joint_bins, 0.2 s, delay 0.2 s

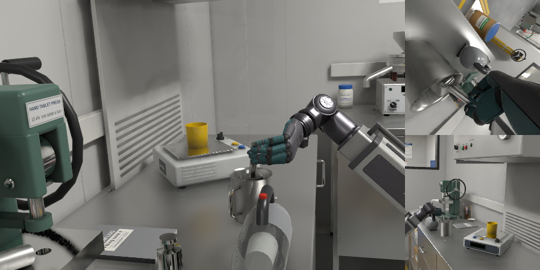R joints 59 131 26 60 -87 -147, 462 -331 1027, 87 -46 -14, 39 85 -37, 11, tips 15 35 122, 21 61 122, 4 59 123, -12 59 118, -27 58 108. Torso joints 280. Camera 1062 494 1315, -48 -85 -22, -86 50 -6

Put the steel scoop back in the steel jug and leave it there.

128 128 127 128 128 128 0 128 128 128 128 128 128 128 128 128 128 128 128 128 128 128 126
